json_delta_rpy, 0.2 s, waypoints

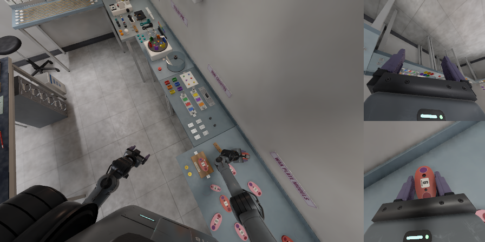R 450 -384 25, 29 -74 -61, -93 -36 0, 52. L 231 292 183, 44 5 -90, 19 97 15, 94. Base. Camera 213 18 984, 34 12 -93, 32 -95 0

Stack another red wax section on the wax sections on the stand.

{"right": {"position": {"x": -3.0, "y": 4.2, "z": 33.0}, "rotation": {"roll": 0.0, "pitch": 0.0, "yaw": 3.0}, "grip": 0.45}, "left": {"position": {"x": -0.5, "y": -0.8, "z": -0.1}}}
